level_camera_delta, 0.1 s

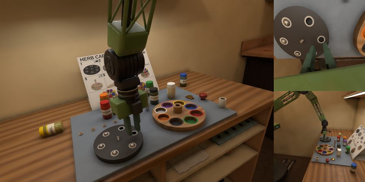R -46 324 405, 0 100 0, 79 1 61, 24. Base. Camera 372, -4 39 92, 99 11 0

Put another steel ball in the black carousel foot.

R507502553500492500502 B500500500
